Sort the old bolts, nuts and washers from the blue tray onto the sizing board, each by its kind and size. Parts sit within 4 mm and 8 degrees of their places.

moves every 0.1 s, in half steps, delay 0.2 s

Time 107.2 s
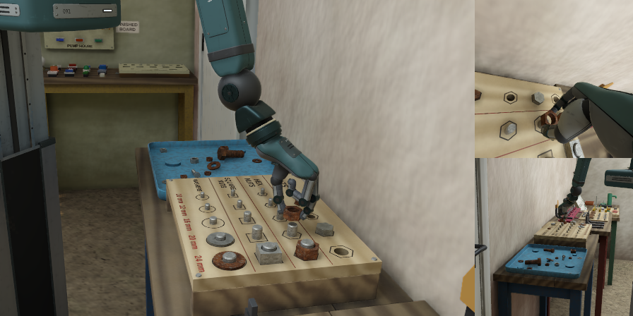C519 R530587445500600503588501452014t515527624i515567625m506544563e472454470

hold
hold
R500508500
R498516499
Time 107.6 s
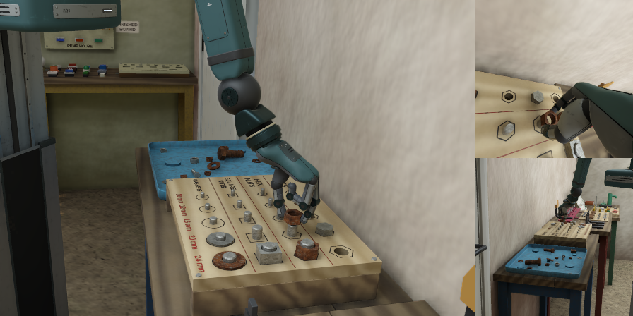C519 R530588444501600502587501451014t515527624i515567625m506544563e472454470

R499522497
R501524498
R500522500499498502500
R502516501496492502500
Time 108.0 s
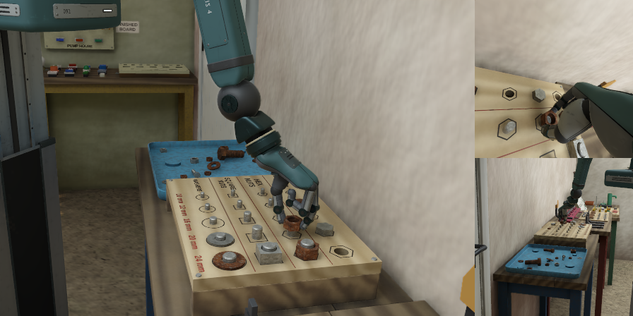C519 R530592444500600502587501451014t515527624i515567625m506544563e472457469

R501510503491486503500
R501504503487480505500
R502502501489482505500
R502500501492488504500
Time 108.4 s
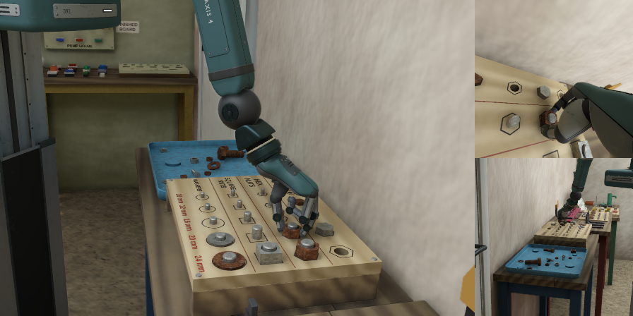C519 R530595444498600497591500458014t515527624i515567625m506544563e473461470

R499500502496494502500
hold
hold
Rt501506499i501494499m500501500
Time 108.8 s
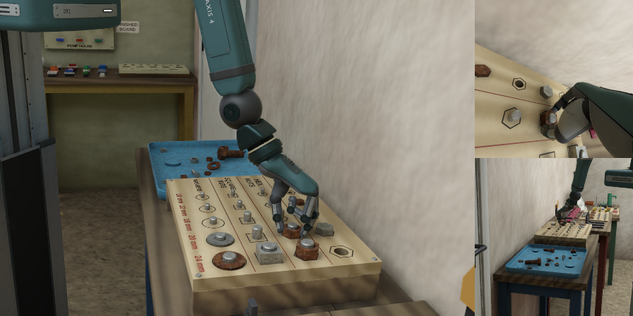C519 R530595444496600492594501465014t515527624i515567625m506544563e473461470

Rt500502500i500498500m500501500
Rt500499500i500501500m500499500
Rt500497500i500503500m500499500
Rt500495500i500505500
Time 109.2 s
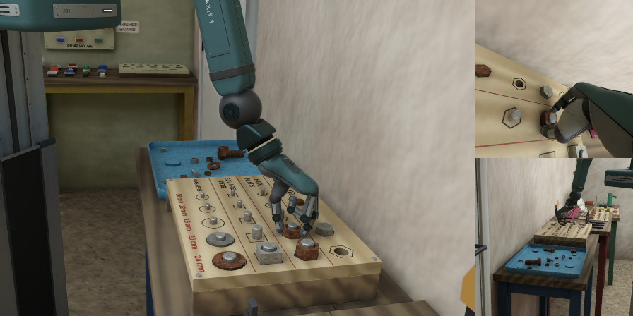C519 R530595444496600492594501465016t515526624i515568625m506545563e473461470

Rt500493500i500507500m500499505
Rt500495500i500508500m500500506
Ri500506500m500501507
Ri500504500m500500506
Rm500500505
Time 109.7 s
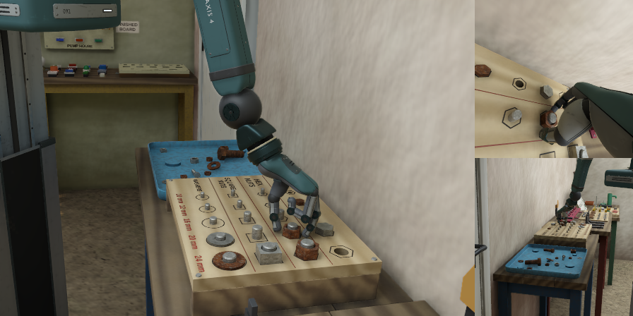C519 R530595444496600492594501465024t515519624i515575625m506543567e473461470

hold
hold
R500482500i499499500
R499464504
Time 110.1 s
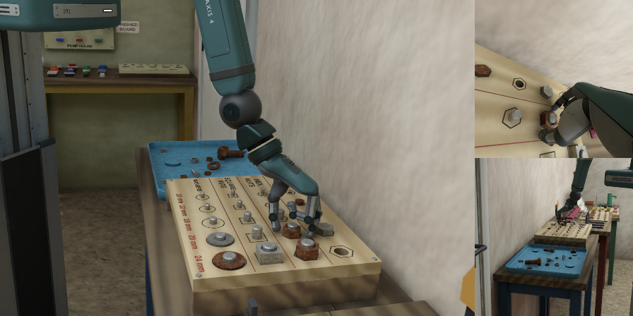C519 R530595444496600492594501465027t515519624i515578625m506544573e473461470

R491464520501500498500i500497500
R484474542504498498500
R474484567504498498500
R466492586507496497500
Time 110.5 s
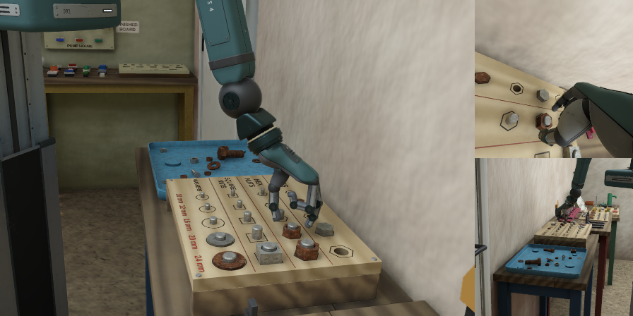C519 R529590446497600493594500465027t515518624i515577625m506544574e473455471

R463496598508496496500
R462496602508496496500
R461498604508494496500
R461496604508492496500
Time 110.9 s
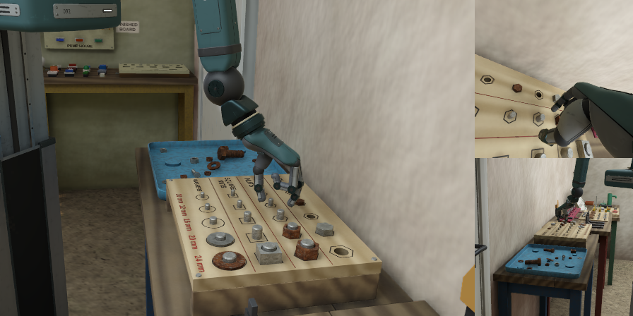C519 R523587463500600497595499467026t515518624i515575625m506544574e474449478

R461496604509492497500
R461498604509490497500
R462500607509490497500
R462500607509488497500
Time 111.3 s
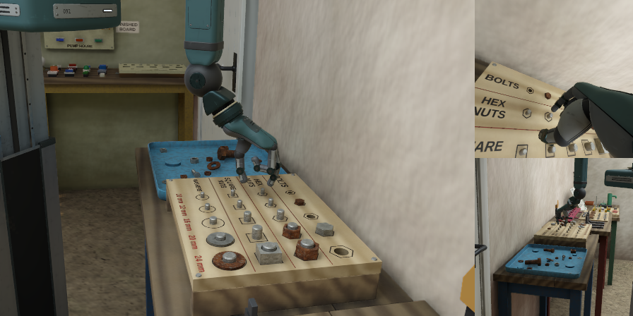C519 R514586484503600503596498472026t515518624i515575625m506544574e477447489

R462500607508486498500
R462502607510486500500
R462502607511486498500
R460502606511484498500
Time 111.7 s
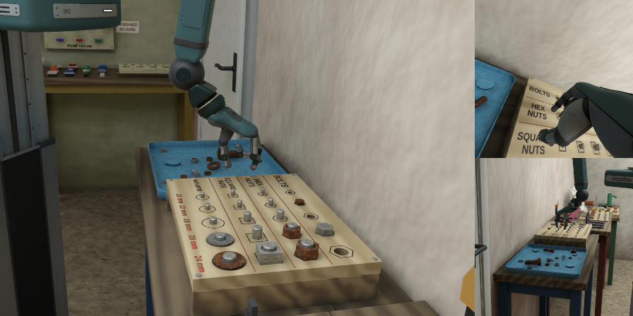C519 R505586506505599509598497481026t515518624i515575625m506544574e479447503

R462502607510482500500
R462504607510482500500
R462510607510480500500
R460514606509480501500
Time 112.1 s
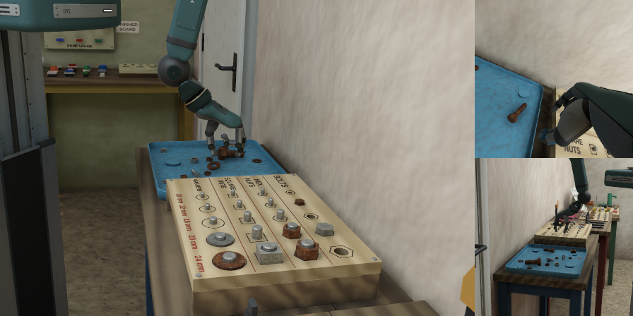C519 R497586528504599517600497492026t515518624i515575625m506544574e479449520

R460518606511480502500
R463522605511482502500
R462526602511482502500
R462530602511482502500
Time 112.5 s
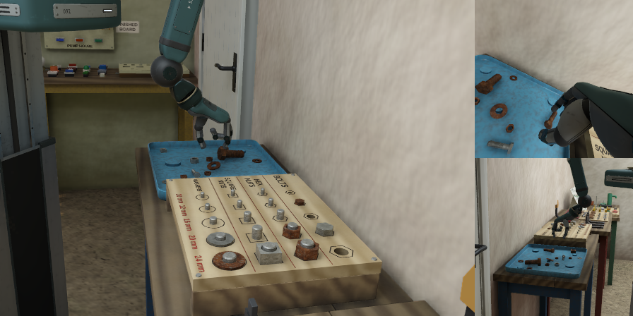C519 R488589550500597524600498507026t515518624i515575625m506544574e475453538

R462532602509482504500
R462532600509484504500
R466534590508486503500
R471538575508488503500
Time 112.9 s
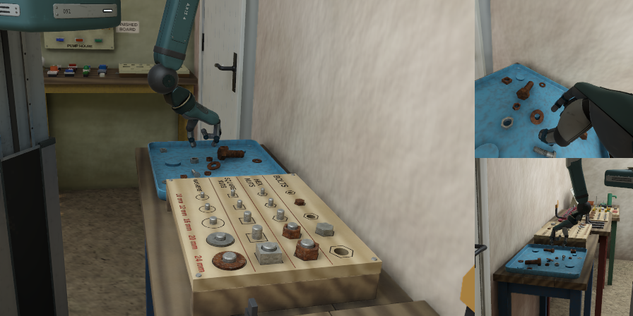C519 R481595572495595530598499520026t515518624i515575625m506544574e468460555

R480542547
R490542522502496501500
R496526507
hold
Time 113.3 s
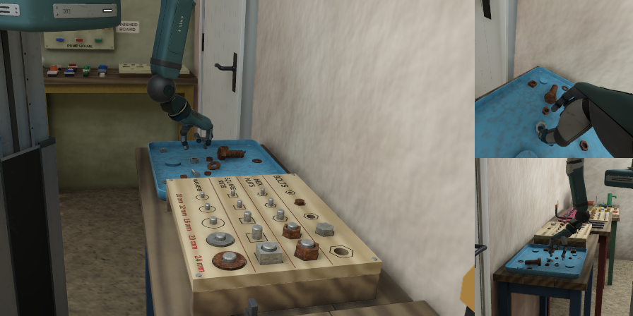C519 R474604587490593534596500528026t515518624i515575625m506544574e461468565

hold
hold
R501514498t500504500i500496500
R500526500
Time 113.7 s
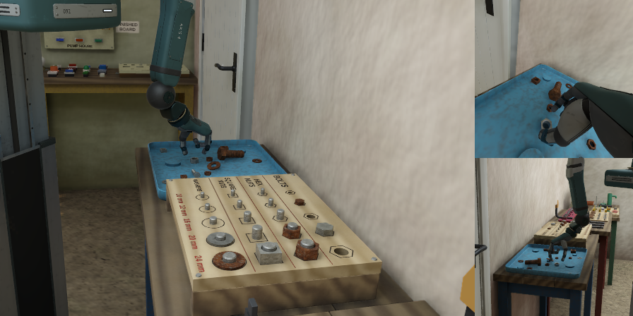C519 R474607588489593534596500529026t515518624i515575625m506544574e461471566

R500520500
R500508500t501505499i501495499
R501508498t500499500i500499500
R501516498t500504499i500495499
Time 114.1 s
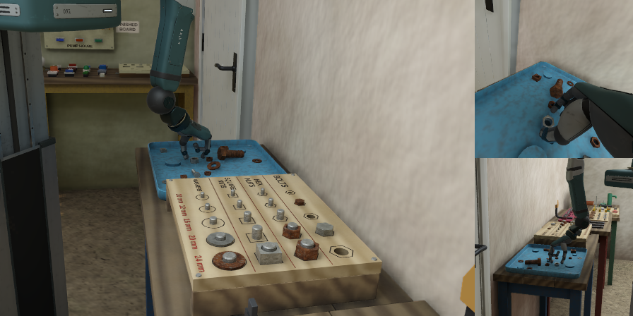C519 R474611588489593534596500529021t515522624i515572625m506544574e461475566

R500512500t500499501i500502501
R500504500t500499500
Ri500503501
Rt500498500
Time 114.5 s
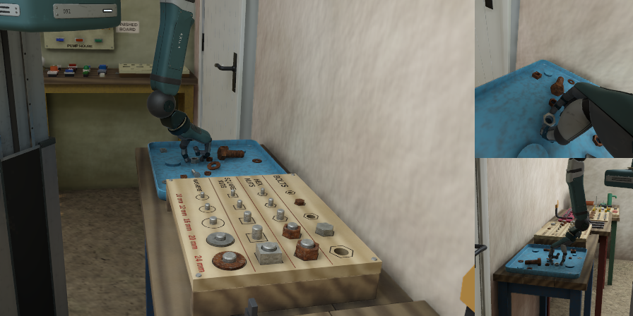C519 R474613588489593534596500529017t515524624i515569625m506544574e461477565

Rt500504501i499494500
hold
Rt500505500i500493500
R500502500t500507499i501493499
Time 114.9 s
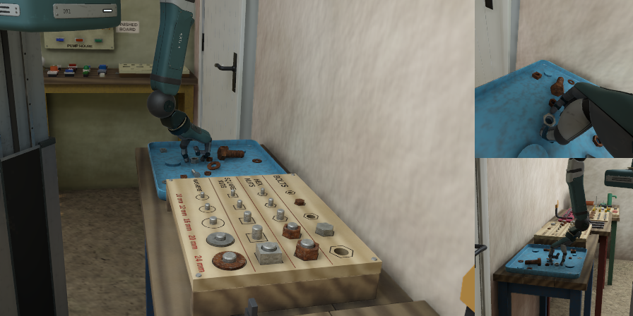C519 R474613588490593534596500529017t515524625i515569626m506544574e461477565

Rt500507499i501493499
Rt500501500i500498500
Rt499505499i500496499
Rt500509497i501492497m500500497
R500500500
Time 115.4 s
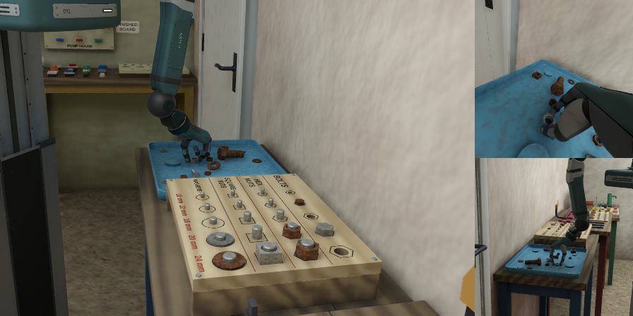C519 R474613588489593534596500529011t516527625i515563626m507544574e461477565

R500492500t500509498i501491498m500500497
R500484500t500506499i501494499m500500497
R500474500t500504499i501495499m500500497
R500468500t500505499m500500497
R500466500
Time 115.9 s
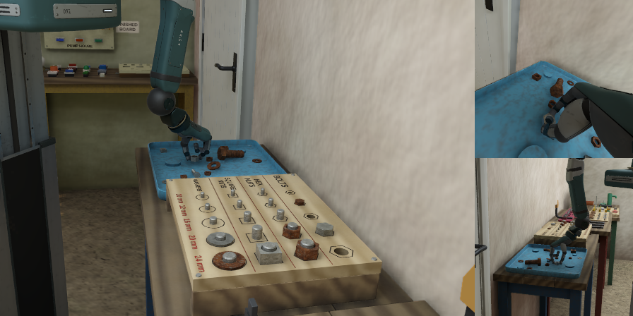C519 R474611588489593534596500529010t515528624i515562626m507544570e461476565

R500472500
R500482500
hold
hold
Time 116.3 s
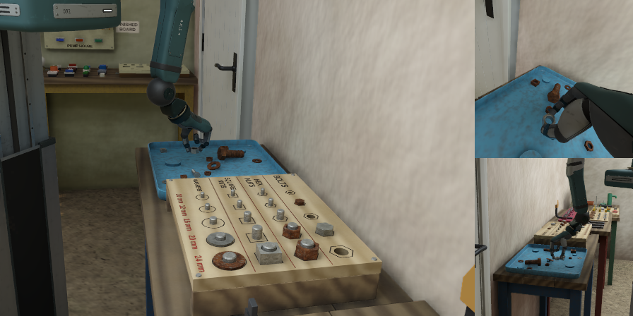C519 R474604588490593534596500529011t515527624i516562626m507544567e461469565

hold
R505498482500504500500
R514492461500510500500
R524488439500516500500
R530484424500522500500
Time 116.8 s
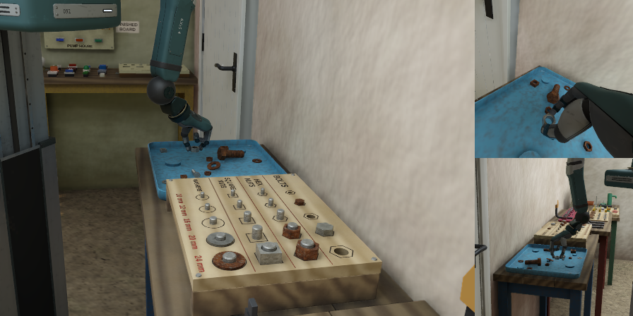C519 R474604587490594534596500528011t515527624i516562626m507544567e461468565

R534482410500526500500
R537480402500528500500
R538480398498528499500t501506499i500495499m500500501
R538480398498528499500t501507499i500494499
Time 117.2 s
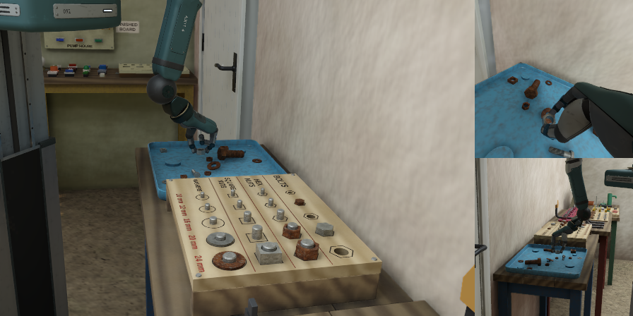C519 R481601572495593535599500513011t515527624i516562626m507544567e469466555

R539480399500530500500i501493498m500500499
R537482399500530500500t501508499i501492498m500500498
R538482398498530499500t501508498i501491497m500500497
R538480398498530499500t501509498m500500497
